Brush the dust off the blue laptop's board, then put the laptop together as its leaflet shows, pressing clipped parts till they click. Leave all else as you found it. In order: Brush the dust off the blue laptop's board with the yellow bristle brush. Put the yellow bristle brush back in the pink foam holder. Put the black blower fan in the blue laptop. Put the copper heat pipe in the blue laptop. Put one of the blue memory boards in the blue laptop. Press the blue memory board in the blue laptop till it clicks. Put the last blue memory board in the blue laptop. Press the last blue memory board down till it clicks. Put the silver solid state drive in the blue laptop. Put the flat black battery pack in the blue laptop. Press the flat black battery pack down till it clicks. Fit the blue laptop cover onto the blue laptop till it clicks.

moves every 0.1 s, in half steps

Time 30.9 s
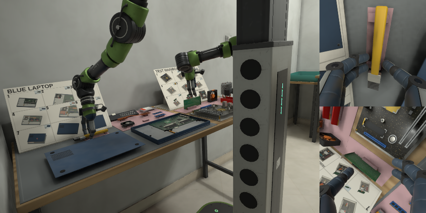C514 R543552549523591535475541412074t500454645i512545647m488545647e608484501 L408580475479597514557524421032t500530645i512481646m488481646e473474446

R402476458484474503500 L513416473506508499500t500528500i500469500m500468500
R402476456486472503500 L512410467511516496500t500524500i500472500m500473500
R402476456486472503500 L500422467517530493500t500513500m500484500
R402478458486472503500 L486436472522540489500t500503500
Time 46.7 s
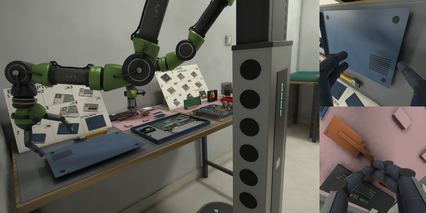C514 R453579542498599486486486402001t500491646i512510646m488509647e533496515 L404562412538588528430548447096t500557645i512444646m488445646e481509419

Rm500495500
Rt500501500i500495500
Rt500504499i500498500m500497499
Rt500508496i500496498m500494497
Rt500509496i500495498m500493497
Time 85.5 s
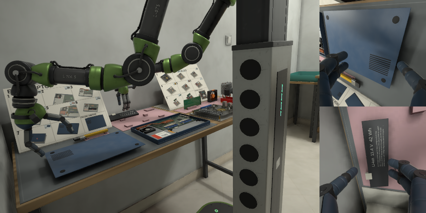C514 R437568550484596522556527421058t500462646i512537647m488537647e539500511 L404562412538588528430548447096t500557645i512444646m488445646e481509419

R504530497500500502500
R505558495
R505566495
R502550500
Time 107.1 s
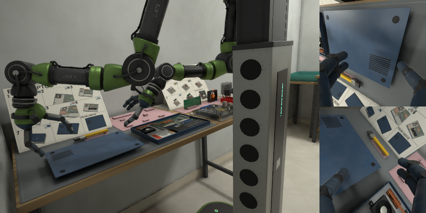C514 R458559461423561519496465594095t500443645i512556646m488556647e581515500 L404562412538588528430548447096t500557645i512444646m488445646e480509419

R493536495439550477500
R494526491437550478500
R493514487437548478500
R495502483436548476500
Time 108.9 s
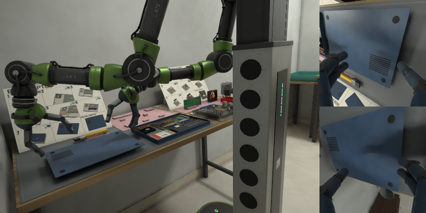C514 R453563449462588472571547552095t500443645i512556646m488556647e569513498 L404562412538588528430548447096t500557645i512444646m488445646e480509419

R502534502 L502536508498502502500
R503550504 L502552510
R503548504 L504552507
R502534502 L503536504
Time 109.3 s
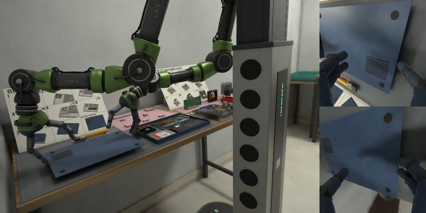C514 R453569450463588472571547553095t500443645i512556646m488556647e568513498 L404569413538588527429547447096t500557645i512444646m488445646e481509419

hold
hold
L502500500
hold
hold
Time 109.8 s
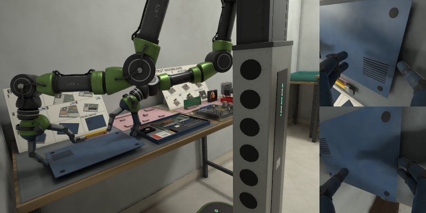C514 R453572450462588472571547553095t500443645i512556646m488556647e568513498 L404572414538588527429547447096t500557645i512444646m488445646e481509419

R497500496 L509498504
R490500492500502500500 L514498508
R487498488 L518498511502502500500
R487498488 L518496511
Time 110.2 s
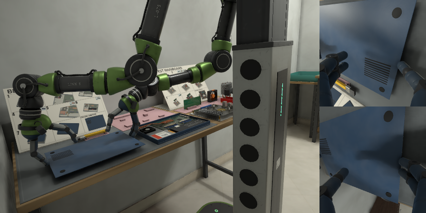C514 R452572449463589472571546552098t500443645i512558646m488559646e566512497 L405572414538589527429546447097t500558645i512444646m488445646e482510420

R490498490i500497501
R493494493i500495501m500494501 L511494506t500497501
R497478496i500493502m500492501 L509480504t500496501
R504462501i500493502m500491501 L511462506
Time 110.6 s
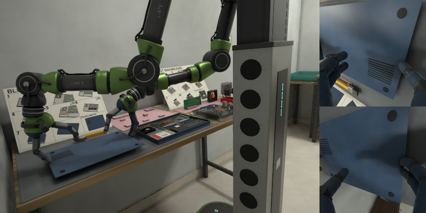C514 R450571448463589473572546552100t500443645i512560646m488560646e565512496 L407570415537589527428546448099t500560645i512444646m488445646e484510420

R531454521499500504500i500492502 L535458522t500495501
R561460541i500492501m500491501 L563464543t500493501
R587476560i500492501 L592478562t500492501
R597488567i500492501m500492501 L604488571t500491501
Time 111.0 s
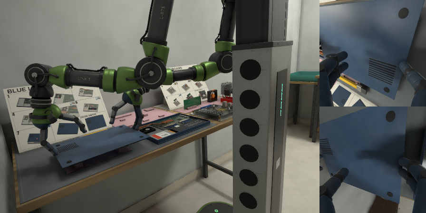C514 R458565453462589473571546552097t500443645i512558647m488558646e575514500 L414565421537589527428546448100t500562645i512444646m488445646e492513422

R599496570m500492501 L606496575t500490501
R599498570i500492500m500491501 L606500573t500489502
R599498570 L606502573t500488502
R599496568i500491500 L606502573t500488502
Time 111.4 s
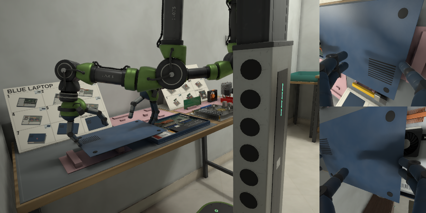C514 R475565466462589473571546552097t500443645i512558646m488558646e594515505 L431564433537589527428546448099t500561645i512444646m488445646e509515424

R599496570i500491501m500490501 L608500575t500488502
R599496570 L608498575t500487502
R599498570i500490501 L610500574
R599498568m500489501 L608500575t500486501
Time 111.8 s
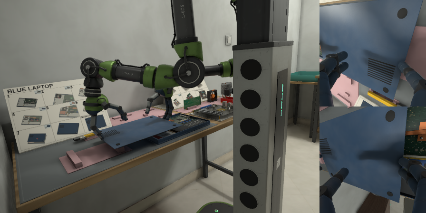C514 R492565479462589473571546552097t500443645i512558646m488558646e612513504 L448564446537589527428545448098t500560645i512444646m488445646e524515421

R599498568 L608500573
R599498568i500489501 L608500573504498497500t500485501
R597498569 L608502573
R595498569m500488501 L608502573
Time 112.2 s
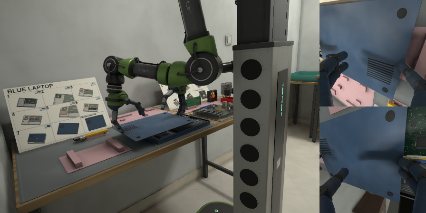C514 R510565491462589473571546552097t500443645i512558646m488558646e625508495 L465564459536589527428545447097t500559645i512444646m488445646e534512413

R588504562i500488501 L599508566
R576510552m500487502 L585512557t500485501
R547512534 L559516539
R521510514 L533514522
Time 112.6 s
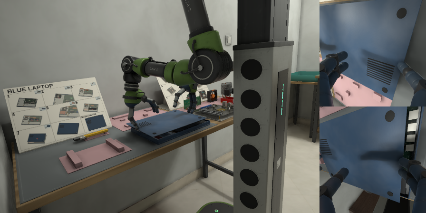C514 R524566501462589473571547552097t500443645i512558646m488558647e626504479 L479566468536589527428545447097t500558645i512444646m488445646e535511404

Ri500487501m500486501 Lt500485502
Ri500486502 Lt500484502
R498500498m500485501
Rm500485501 Lt500483502
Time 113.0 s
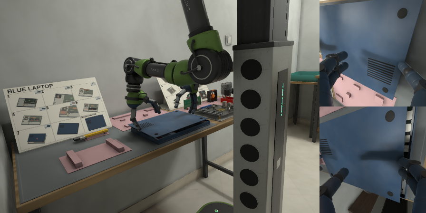C514 R524567502463589473572546553097t500443645i512558647m488558647e626504478 L480567469536589527428545447098t500559645i512444646m488445646e535511403

Ri500486501 Lt500482502
Ri500485501m500484501
R498500498 L507502507
R503504504 L513506512501502496500t500482501
R507508507496500501500i500485501m500484501 L517510515t500481501
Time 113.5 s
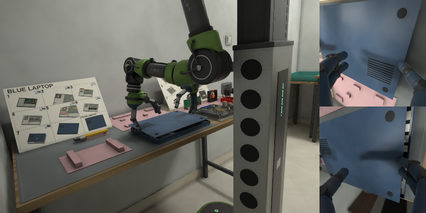C514 R525567502463589473572546553097t500443645i512557647m488557647e625504477 L480567470536589527428545447097t500559645i512444646m488445646e534511403

R510510510m500483501 L520512519
R508512509i500484501 L518514517501502496500
R503514504496502503500 L513516512t500481501
R500512500 L509514506
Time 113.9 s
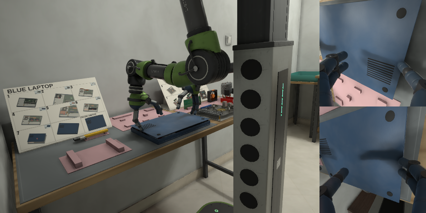C514 R527570504464589473572546552097t500443645i512557647m488557647e623504475 L482569472537589526428545447097t500558645i512444646m488445646e533511403

R499508496i500484501m500482501 L511510504
R499504496m500482500 L511506504t500481501
R497504494i500484500 L509506502t500480501
R495506495 L507506503
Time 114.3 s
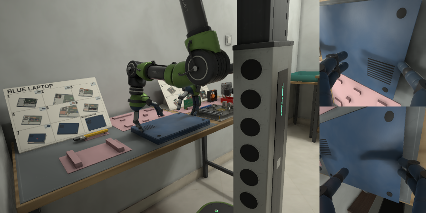C514 R527571505463589473572545552096t500443645i512556647m488556646e623504475 L482571472537589526428545447097t500558645i512444646m488445646e533511403

R495508495 L507508503
L507510503
R495506495i500485501 Lt500479501
R495500493m500484501 L507502505
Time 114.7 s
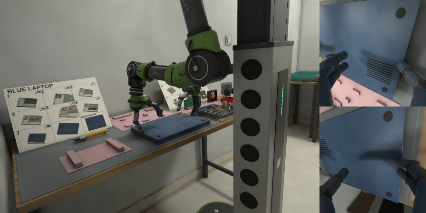C514 R527572505464589473573545552094t500443645i512555646m488555646e623504475 L482571471536590526428544447096t500557645i512444646m488445646e533511403

R495492493 L509494504
R495488493 L509490504
hold
Rm500483501
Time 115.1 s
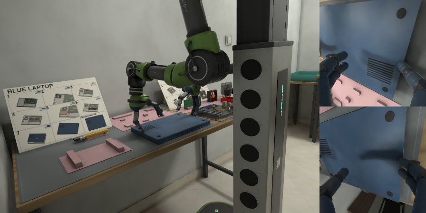C514 R527571504463589472572546552094t500443645i512555647m488554647e623504475 L482571472538589526428546448092t500553646i512444646m488445646e533511403

Ri500484501
Ri500500501m500502500 Lt500504500
Ri500511500m500512500 Lt500515499
Ri500512499m500514499 Lt500517499
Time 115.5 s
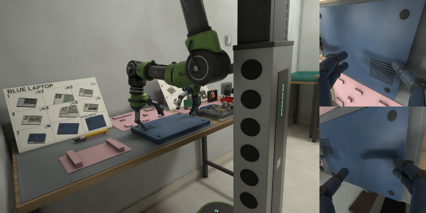C514 R527570504462588472572547551089t500443645i512550648m488550647e623504475 L483570472538588527429547448088t500549646i512444646m488445646e533511403

Ri500509499
R498500500 L498500500
hold
Lt500501500
R500500500 L500500500
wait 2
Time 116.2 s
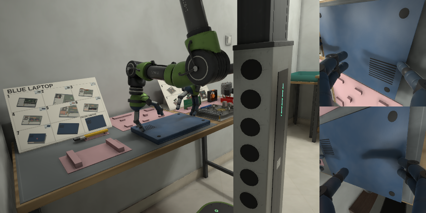C514 R526570504462588472572547551095t500443645i512556647m488556646e623504475 L483570472538588527429547448096t500557646i512444646m488445646e533511403

R501482506t500491500i500508500m500509500 L494482503t500508500i500492500m500492500
R501464514t500483500i500517500m500513501 L489464504t500516500i500487501m500487501
R502442522t500483500i500513500m500517500 L479442506t500517500i500483500m500483500
R503428528i500511499 L473428505
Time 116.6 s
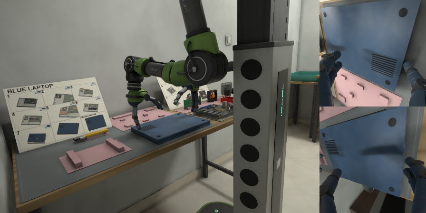C514 R527564506462588472572547551126t500427646i512570647m488571647e622504474 L480564473538588527429547448126t500573646i512429647m488429647e532511405

R504420532 L467420507
R504422532 L469422506
R504446522 L478444504
R502472512
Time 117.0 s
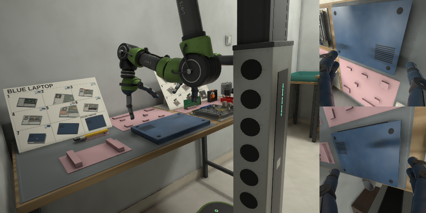C514 R527552511462588472572547551126t500425646i512574646m488574646e618505472 L476552474538588527429547448126t500575646i512426646m488426646e528513410

hold
hold
hold
hold
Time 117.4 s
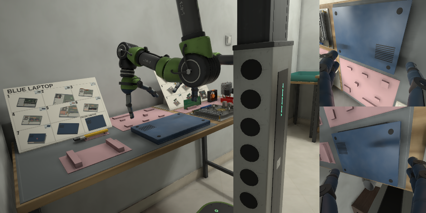C514 R527552511462588472572547551126t500425646i512574646m488574646e618505472 L476552474538588527429547448126t500575646i512426646m488426646e528513410

L500500500
hold
hold
hold
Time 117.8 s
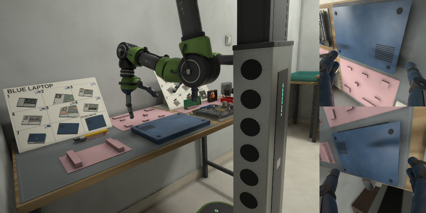C514 R527552512462588472572547551126t500425646i512574646m488574646e618505472 L475552474538588527429547448126t500575646i512426646m488426646e528513410

hold
hold
hold
hold
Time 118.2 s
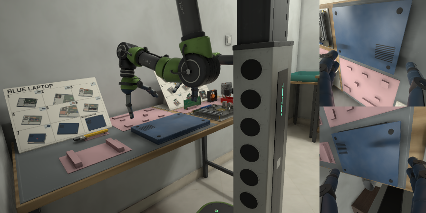C514 R527552511462588472572547551126t500425646i512574646m488574646e618505472 L475552474538588527429547448126t500575646i512426646m488426646e528513410

done
